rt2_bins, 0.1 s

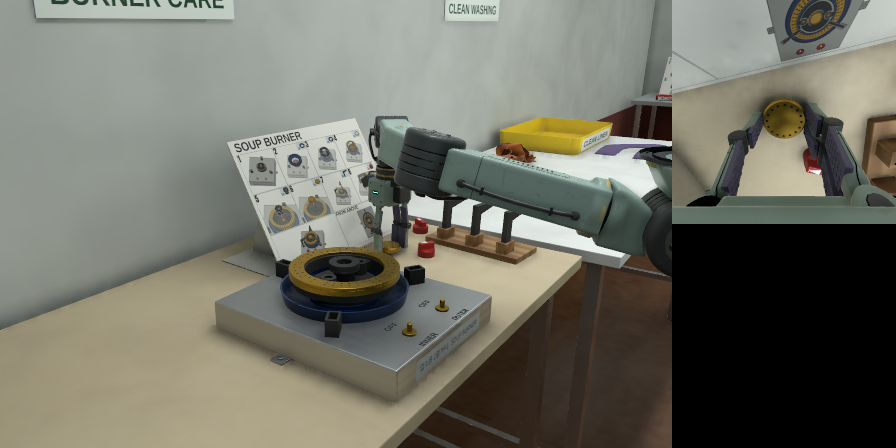R 806 -146 25, 0 0 -100, -23 -97 0, 52. Base. Camera 102 916 479, 60 -74 -31, -78 -63 -1

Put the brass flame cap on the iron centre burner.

0 128 129 134 128 128 128 164 128 128 128
